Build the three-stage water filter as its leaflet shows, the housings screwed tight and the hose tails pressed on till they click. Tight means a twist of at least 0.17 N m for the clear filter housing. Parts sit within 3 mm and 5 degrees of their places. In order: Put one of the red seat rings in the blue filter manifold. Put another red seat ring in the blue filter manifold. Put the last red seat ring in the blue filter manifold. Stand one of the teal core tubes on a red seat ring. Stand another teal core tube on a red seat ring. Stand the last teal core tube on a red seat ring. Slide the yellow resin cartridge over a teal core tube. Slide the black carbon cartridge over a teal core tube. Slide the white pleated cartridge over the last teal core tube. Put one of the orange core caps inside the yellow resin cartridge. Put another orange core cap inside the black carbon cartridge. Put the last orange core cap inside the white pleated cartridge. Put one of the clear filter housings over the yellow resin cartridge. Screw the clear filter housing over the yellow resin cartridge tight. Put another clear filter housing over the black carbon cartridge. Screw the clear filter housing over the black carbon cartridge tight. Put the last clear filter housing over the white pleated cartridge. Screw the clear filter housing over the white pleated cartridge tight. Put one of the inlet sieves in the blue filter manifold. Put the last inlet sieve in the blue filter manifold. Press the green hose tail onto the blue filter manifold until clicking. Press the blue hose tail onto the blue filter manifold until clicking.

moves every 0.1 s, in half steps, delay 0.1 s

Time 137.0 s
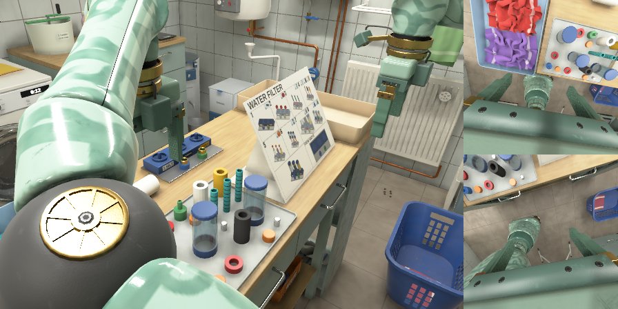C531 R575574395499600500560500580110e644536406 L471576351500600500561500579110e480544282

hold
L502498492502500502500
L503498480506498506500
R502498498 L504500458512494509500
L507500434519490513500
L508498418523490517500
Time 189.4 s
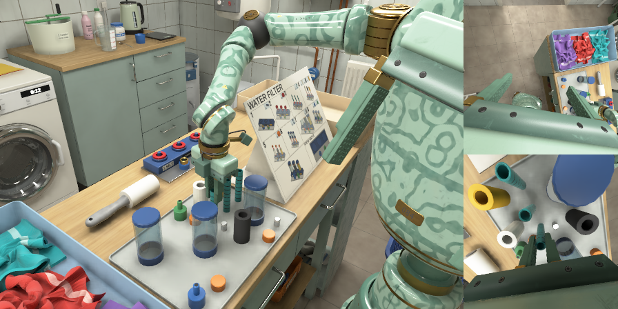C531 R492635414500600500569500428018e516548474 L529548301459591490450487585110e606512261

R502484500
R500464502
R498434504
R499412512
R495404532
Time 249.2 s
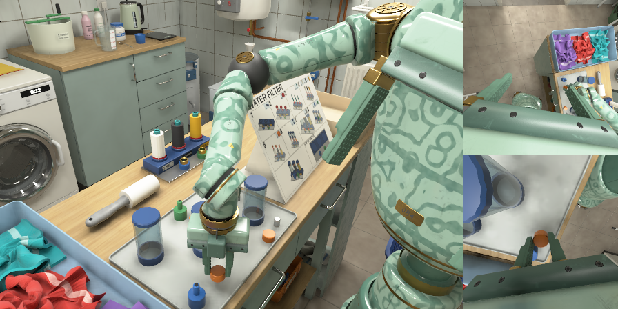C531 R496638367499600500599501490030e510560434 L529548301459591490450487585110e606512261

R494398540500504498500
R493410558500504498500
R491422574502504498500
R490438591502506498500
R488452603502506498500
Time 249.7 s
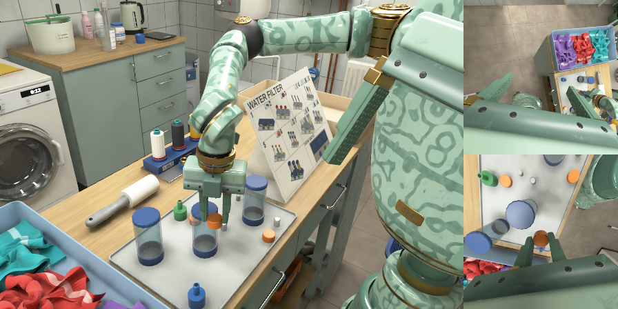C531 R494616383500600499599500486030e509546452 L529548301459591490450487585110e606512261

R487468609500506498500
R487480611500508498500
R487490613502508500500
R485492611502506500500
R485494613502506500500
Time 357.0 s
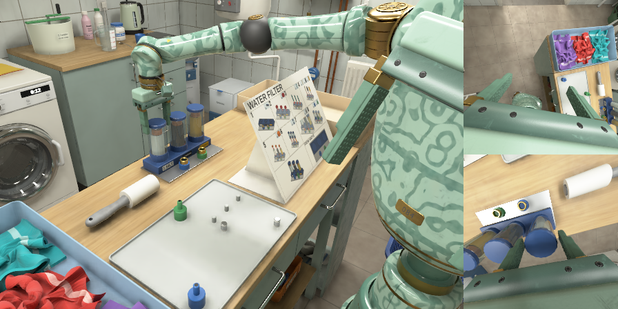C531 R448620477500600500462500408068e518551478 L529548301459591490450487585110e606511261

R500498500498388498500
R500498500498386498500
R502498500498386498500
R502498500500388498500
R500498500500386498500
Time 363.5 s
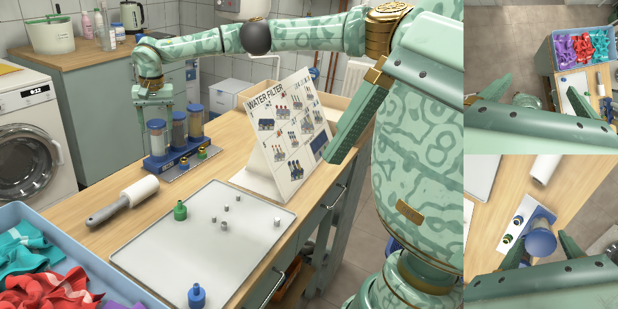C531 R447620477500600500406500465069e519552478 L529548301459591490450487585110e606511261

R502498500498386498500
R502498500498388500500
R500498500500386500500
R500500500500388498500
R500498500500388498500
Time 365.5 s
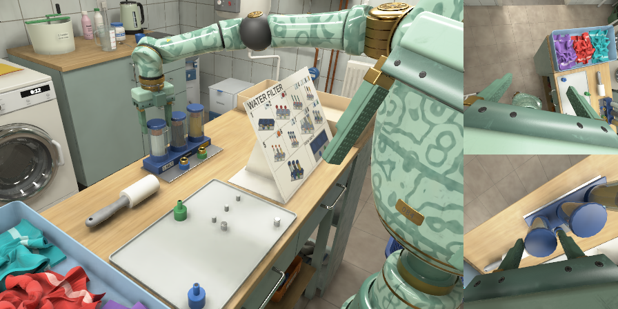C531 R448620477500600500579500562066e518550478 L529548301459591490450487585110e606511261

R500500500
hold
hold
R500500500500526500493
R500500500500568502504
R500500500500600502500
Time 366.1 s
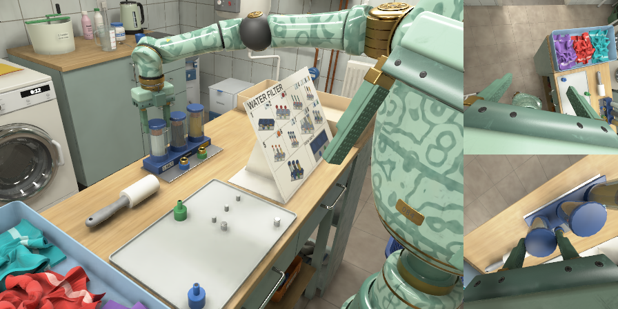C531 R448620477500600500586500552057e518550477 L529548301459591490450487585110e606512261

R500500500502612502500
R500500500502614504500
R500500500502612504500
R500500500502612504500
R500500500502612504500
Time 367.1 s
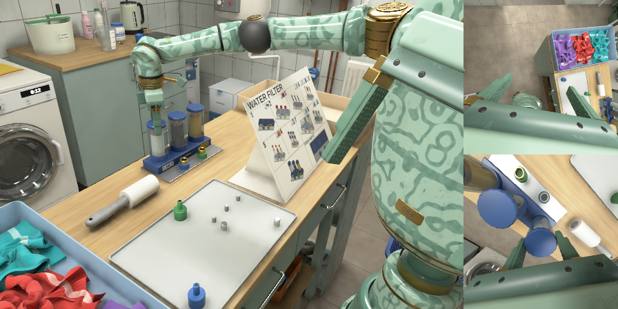C531 R448620477501600498500498400057e518552477 L529548301459591490450487585110e606511261

R500502502506614502500
R500502502506612500500
R500502500504612500500
R500502500504612500500
R500502500504612500500
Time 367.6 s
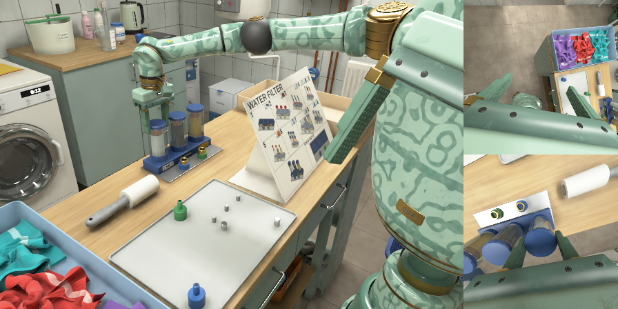C531 R447620477499600498420498440057e519552478 L529548301459591490450487585110e606512261

R500502500504612500500
R500502500502614500500
R500502500502614500500
R500502500500614500500
R500502500500612502500e498498500
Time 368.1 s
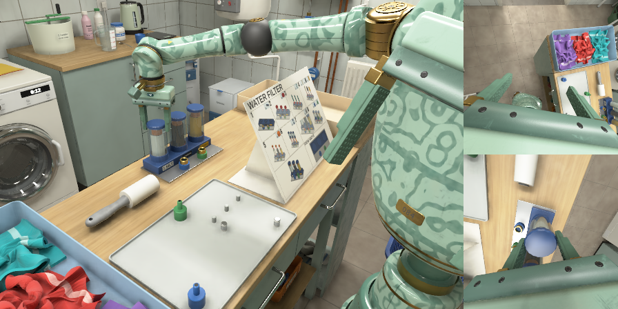C531 R448620477500600500411500545057e519553478 L529548301459591490450487585110e606511261

R500502500500612502500
R500502500502612502500
R500502500502612502500
R498502500502588502500
R498502500502544502500
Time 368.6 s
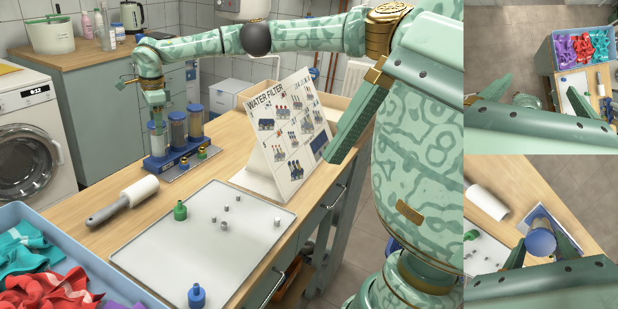C531 R448620477500600499480501598057e519554477 L529548301459591490450487585110e606512261

R500502500504514502500
hold
hold
hold
R500502502502500500511
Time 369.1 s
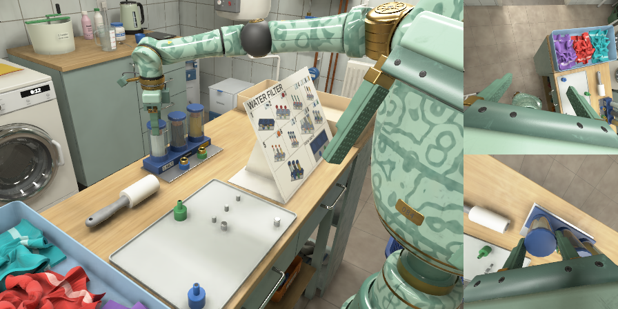C531 R448620477500600499492501600057e519554478 L529548301459591490450487585110e606512261

hold
hold
R500500500
R500498500502474500500
R500498500500434500500
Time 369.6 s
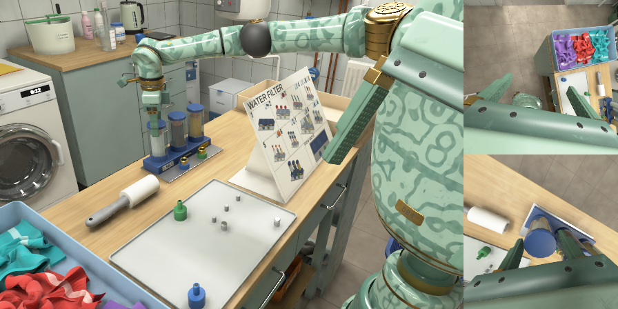C531 R447621478500600500479500598068e519554477 L529548301459591490450487585110e606512261

R500498498500404500500
R500498500500390498500
R502500502500390498500
R502500500498390498500
R502498500498392498500
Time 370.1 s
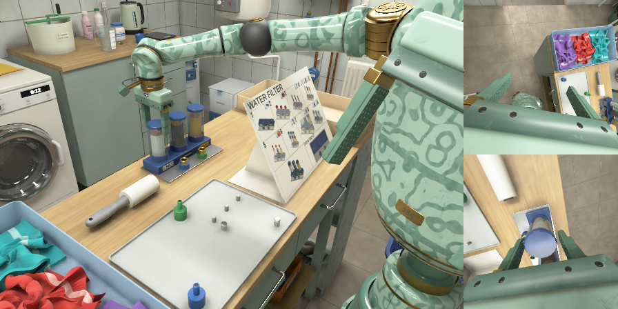C531 R448621477500600499407500538068e519553478 L529548301459591490450487585110e606512261

R500498500500390498500
R500498500500390498500
R500498500500390498500
R500498500498392500500
R502500500498392500500
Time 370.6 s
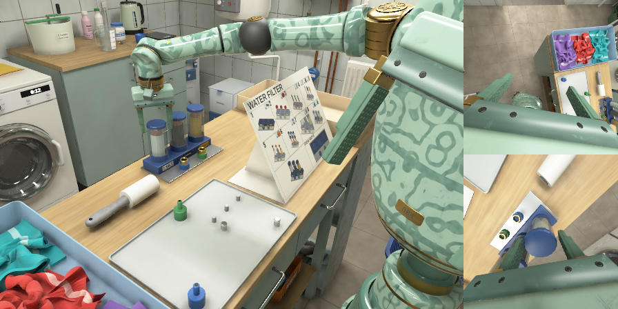C531 R447621477500600500412500452068e518552477 L529548301459591490450487585110e606512261

R502500502500390498500
R502500500500390498500
R500498498500392498500
R500498500498390498500
R500498502498390498500
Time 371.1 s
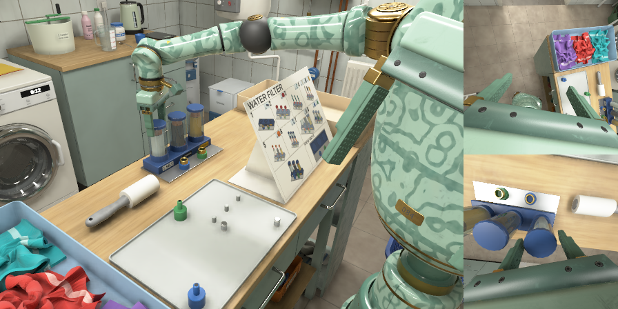C531 R447621477500600500492500400068e518551477 L529548301459591490450487585110e606512261

R502500502500388498500
R502500500500390498500
R500498500498390498500
R500498500498390498500
R500498500500390500500
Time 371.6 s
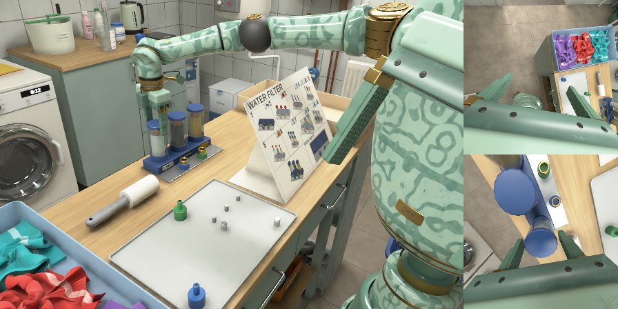C531 R448621477500600500585500448068e518551477 L529548301459591490450487585110e606512261

R502498500500390500500
R502498500498390498500
R502500500500392496500
R500500500500392498500
R500500500498390498500
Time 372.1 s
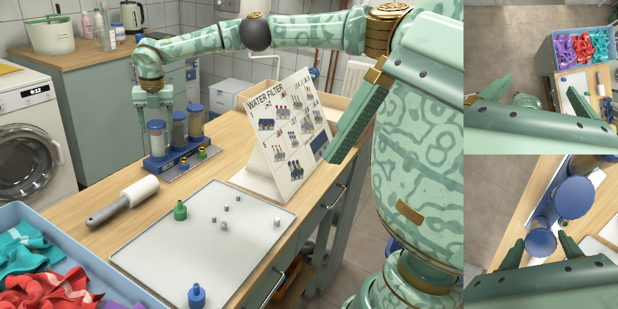C531 R448621477500600500591500542068e518550478 L529548301459591490450487585110e606512261

R502498500498388498500
R502498500500414498500
R500498500500456500500
hold
hold
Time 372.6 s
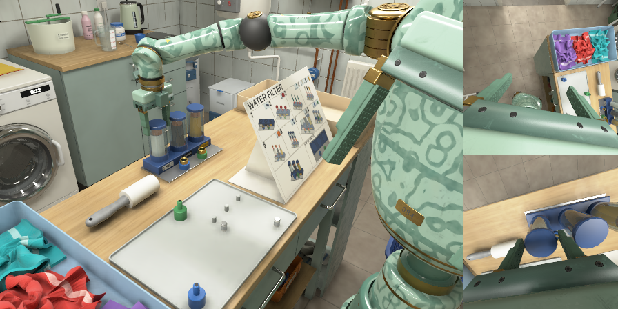C531 R448621477500600500559500580068e518549478 L529548301459591490450487585110e606512261

R502500500500502500484
hold
R500498500500500500500
hold
R502498500500524500494
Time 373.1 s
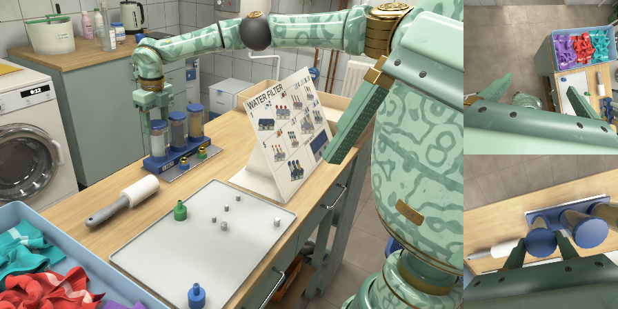C531 R448621477500600500560500580057e518549478 L529548301459591490450487585110e606512261

R502500500500568500500
R500500500500600502500
R500500500502610502500
R500500500502614502500
R500500500502614502500
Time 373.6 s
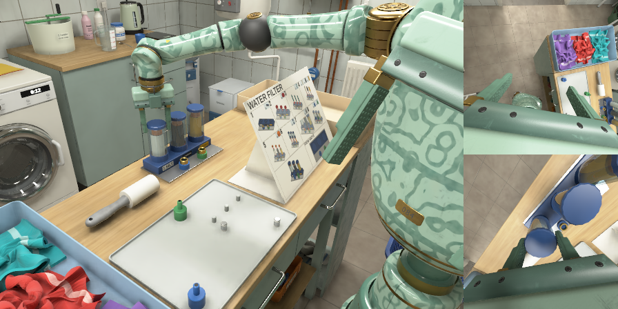C531 R448621477501600500600499500057e518550477 L529548301459591490450487585110e606512261

R500500500502612504500
R500500500502614504500
R500500500502614504500
R500500500504614504500
R500500500504612504500
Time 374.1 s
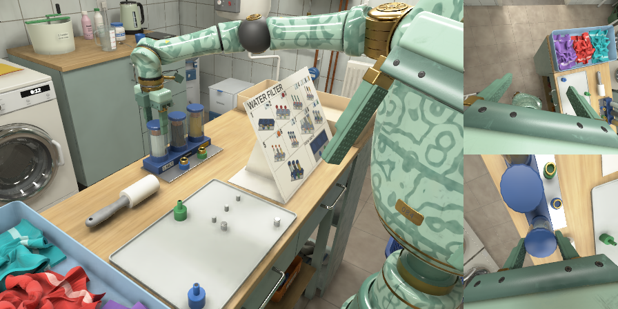C531 R448621477502600498560498420057e518551476 L529548301459591490450487585110e606512261

R500500500504612504500
R500500500506612504500
R500500502506612502500
R500500502506612502500
R500500500506614502500
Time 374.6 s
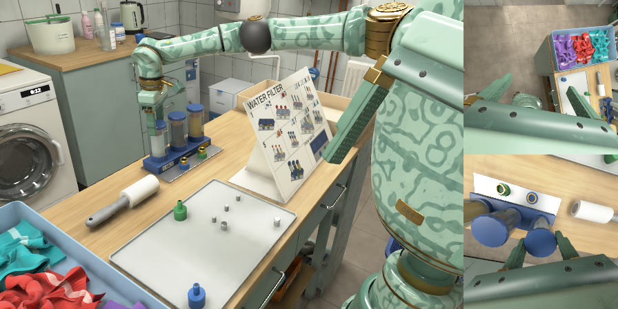C531 R448621477500600498463498407057e519552478 L529548301459591490450487585110e606512261

R500500500504614500500
R502502500504614500500
R502502500504614500500
R500502500502614500500
R500502500500614500500
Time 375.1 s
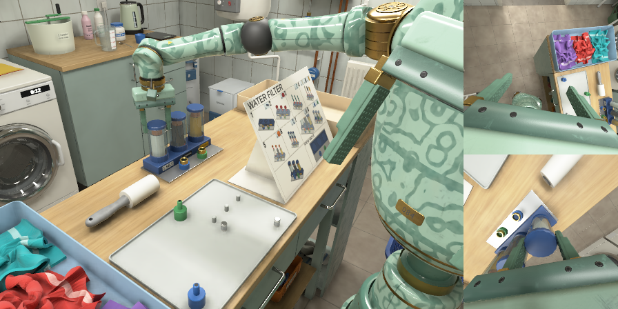C531 R447621477499600500401499483057e519553478 L529548301459591490450487585110e606512261

R500502500500614500500
R500502500500614500500
R500502500500616502500
R500502500502606502500
R500502500502586502500
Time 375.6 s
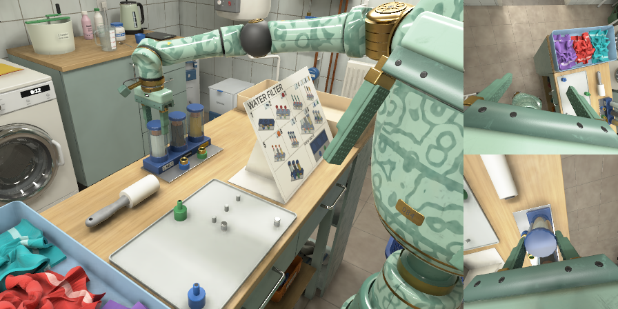C531 R448621477500600499438501579057e519554477 L529548301459591490450487585110e606512261

R500502500502566502500
R500502500502550502500
R500502500502532502500
hold
R500502500502506502500
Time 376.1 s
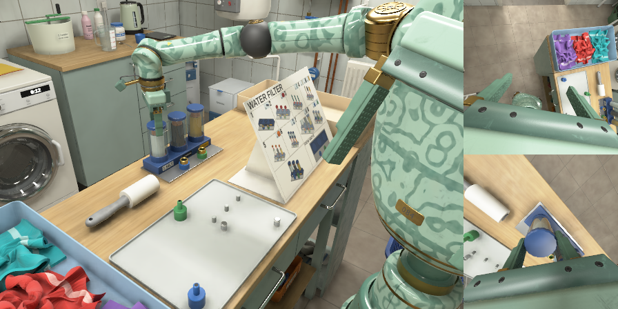C531 R448621477500600499463501593057e519554478 L529548301459591490450487585110e606512261

hold
hold
hold
R500502500502506500510
hold
hold
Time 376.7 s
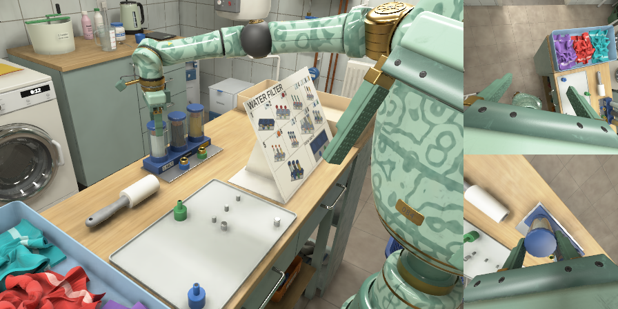C531 R448621477500600499465501594067e519554477 L529548301459591490450487585110e606512261

hold
R500488500
R500472500
R502458498500494500500
R508448492500484500500
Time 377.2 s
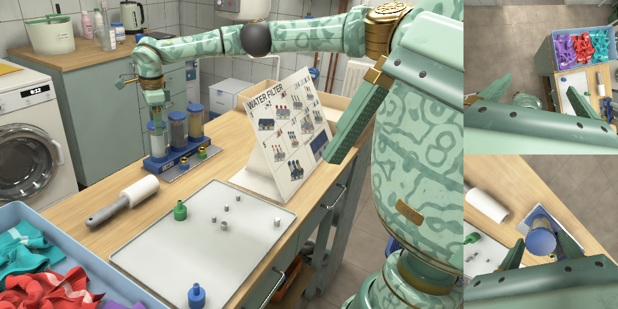C531 R447617477500600500464500593067e519552479 L529548301459591490450487585110e606512261

R511454485498474500462
R515476479498466502500
R517498477498460502500
R517506477498460500500
R517508477498460500500
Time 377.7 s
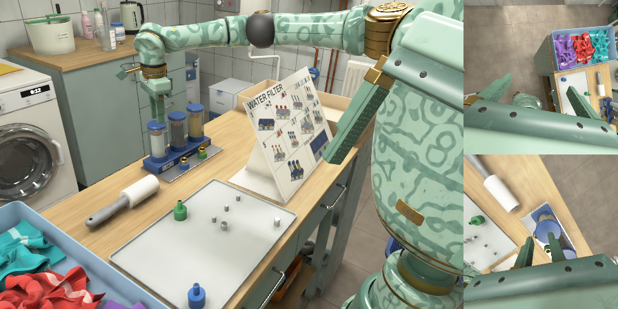C531 R451611473498600499441500581029e523549485 L529548301459591490450487585110e606512261

R517508475498460500500
R517508475496460502500
R517508477496460500500
R517508477498460500500
R517508477498462500500
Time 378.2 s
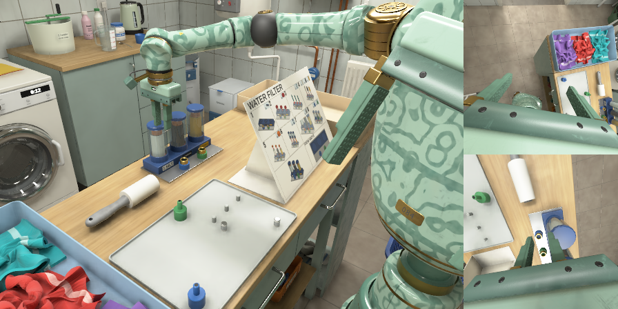C531 R455613467498600497416500554029e525550488 L529548301459591490450487585110e606512261

R517508475496460500500e506494508
R517506477496460500500
R517506477498462500500
R519506477498462500500
R519508475496460500500
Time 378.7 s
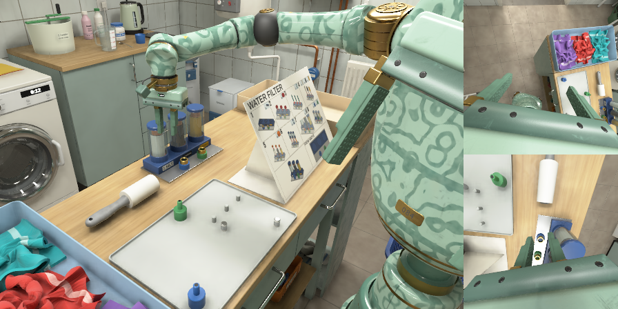C531 R460616460499600494402500518029e526549489 L529548301459591490450487585110e606512261

R517508477496460500500
R517508477498460500500
R519506477498460498500
R519506475496460498500
R517506477496462498500
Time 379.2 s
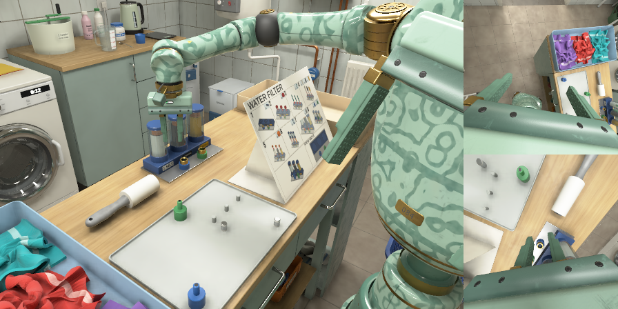C531 R464617454501600492401500485029e527550490 L529548301459591490450487585110e606512261

R517508477498460498500
R519508477498460498500
R519508477496460498500
R519508477496462498500
R517506477498462498500
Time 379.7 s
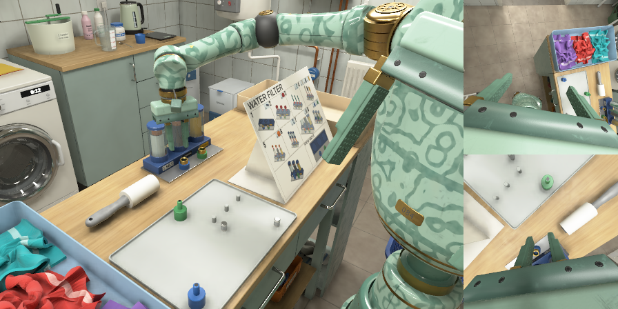C531 R469620448506599490415500448029e526550489 L529548301459591490450487585110e606512261

R519506477498460498500
R519506477498460498500
R519508479498460498500
R517506479498460498500
R517506477498460498500
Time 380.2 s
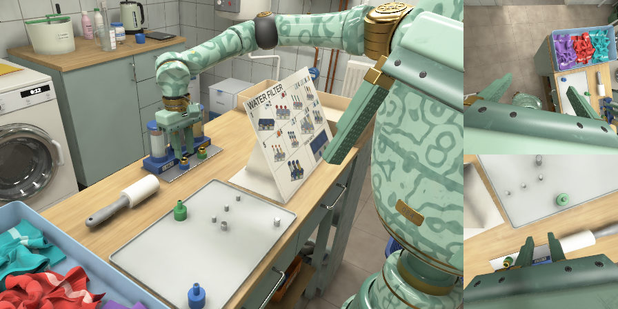C531 R473622442510599492436500423029e525551487 L529548301459591490450487585110e606512261

R517506477498462498500
R519508479498462498500
R519508479500460498500
R517506479500460498500
R517506479498460496500
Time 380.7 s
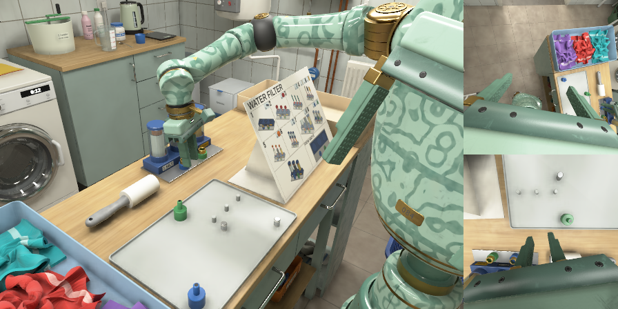C531 R477624437514599495468500405029e523552484 L529548301459591490450487585110e606512261

R517506479498462496500
R519508477500460496500
R519506477500460498500
R517506479500460498500
R517506481500462498500
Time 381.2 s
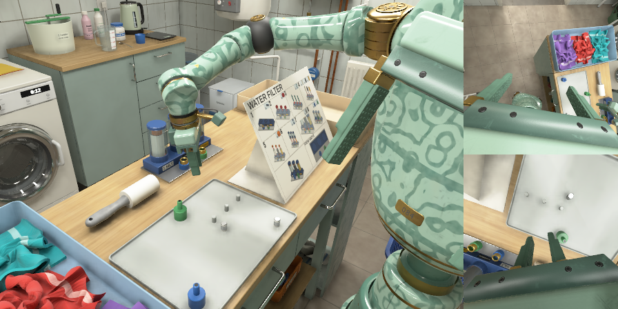C531 R482626431517599500504500400029e520552480 L529548301459591490450487585110e606512261

R517508481500462496500
R517506479500460496500e487496479
R517506479500460498500e485492477
R515506479500462498500e489496480
R517508479502462498500
